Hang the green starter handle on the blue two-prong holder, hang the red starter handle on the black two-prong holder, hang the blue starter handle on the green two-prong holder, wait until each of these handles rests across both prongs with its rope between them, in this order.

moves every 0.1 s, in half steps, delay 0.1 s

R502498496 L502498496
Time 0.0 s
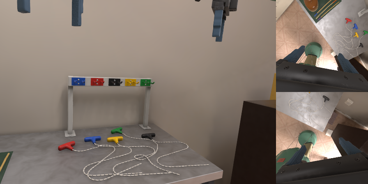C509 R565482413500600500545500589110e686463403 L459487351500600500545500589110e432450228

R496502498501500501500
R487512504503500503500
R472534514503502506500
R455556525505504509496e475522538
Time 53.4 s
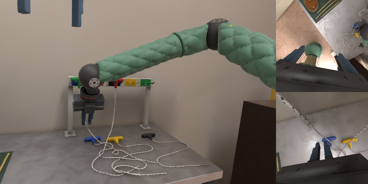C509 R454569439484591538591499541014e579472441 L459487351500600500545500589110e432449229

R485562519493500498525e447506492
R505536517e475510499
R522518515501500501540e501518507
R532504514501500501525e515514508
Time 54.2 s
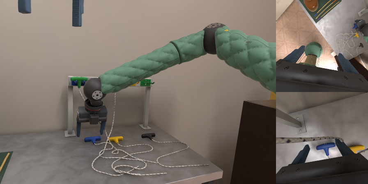C509 R457584447486594531591500541086e578476442 L459487351500600500545500589110e433449228

hold
hold
hold
hold
hold
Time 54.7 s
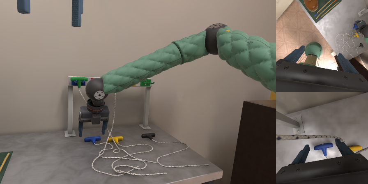C509 R458584447486594531591500541086e580476442 L459487351500600500545500589110e432450228

R503494497
R504494499
hold
hold
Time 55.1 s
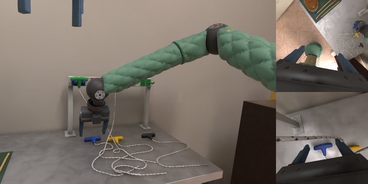C509 R458584448486594531591500541086e580476442 L459487351500600500545500589110e432450228

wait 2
R502508493500500500497
R503518492500500500496
R505522490
R503518492500498500500
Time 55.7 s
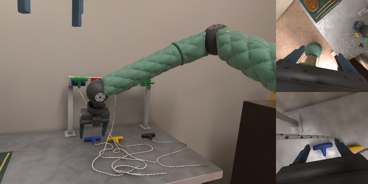C509 R459587447486594531591500541082e579477443 L459487351500600500545500589110e432450228

R502510493
hold
hold
R501494499501500499460
R501496499501500499460
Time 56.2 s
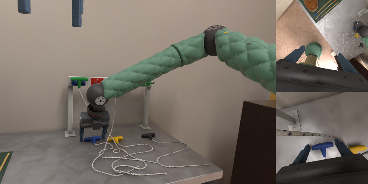C509 R459589446486594531591500542082e579478443 L459487351500600500545500589110e432450228

R500498497500500500460
R500498497501500501460
R500496497501500501490
R501496499500500500490
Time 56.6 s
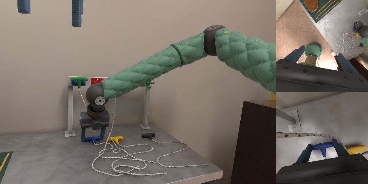C509 R459589446486594531591500542069e578477443 L459487351500600500545500589110e432450228

R501496499500500500490
hold
R502496496
hold
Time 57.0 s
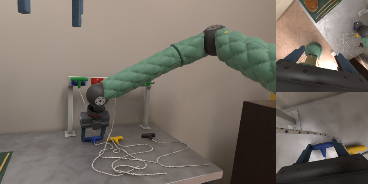C509 R459589446486594532591500542069e578477443 L459487351500600500545500589110e432450228

hold
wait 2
R503484494506500503500
R506468492514500506500
R508446485524502511500
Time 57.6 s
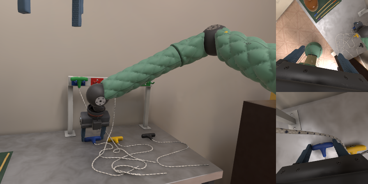C509 R459589446485593533591500542069e579477442 L459487351500600500545500589110e432450228

R509428483532502514500
R511420479535500514500e503470489
R511420479536500516500e505474490
R511420479536500516500e501474489
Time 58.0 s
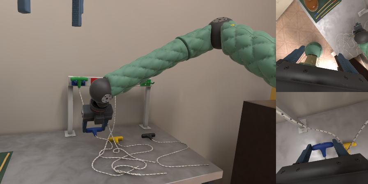C509 R460578444478585548591500541069e583470440 L459487351500600500545500589110e432449228

R511418479537500517500
R512416478539502516500
R512416478539502516500
R512414478537500517500
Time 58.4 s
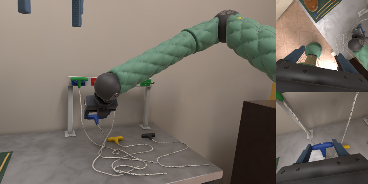C509 R463560439468564570591500541069e586464438 L459487351500600500545500589110e432450229

R517414480536500516500
R525410486536502516500
R530408492539502516500
R542404502537502517500
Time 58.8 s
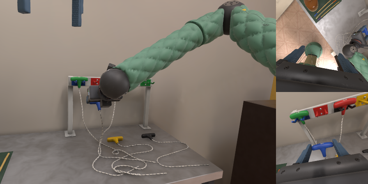C509 R466543436462540583591500541069e587457435 L459487351500600500545500589110e432450229

R553404514536500516500
R568410530531500513500e576498501
R577418543526502511500e596510505
R582430555518502508500e616528509
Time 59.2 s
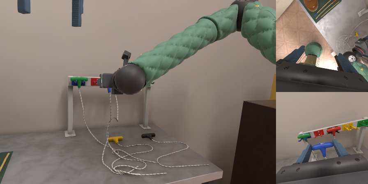C509 R477524439459514590591500541069e600454434 L459487351500600500545500589110e432449229

R582442561513502505500e624546509
R575450559510500505500e616552506
R568456554508500503500e602556502
R560460545508502503500e588554502
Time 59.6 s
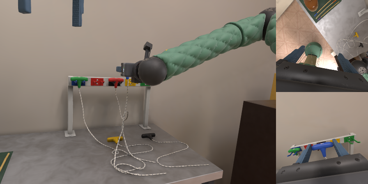C509 R493512451459503591591500541069e628462435 L460487351500600500545500589110e432450228

R553466538506502503500e575566505
R548470535506500503500e570578506
R544472533506500503500e558552499
R549482534506500503500e545490475
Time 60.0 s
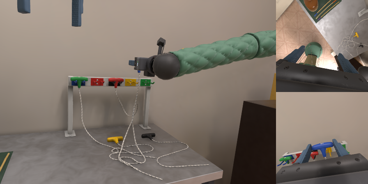C509 R503506459460500591591500540069e647476435 L459487351500600500545500589110e432450228

R562496536507502502500e539424451
R569518535507502502500e532428452
R557552521e521480481
R539582508e502528511
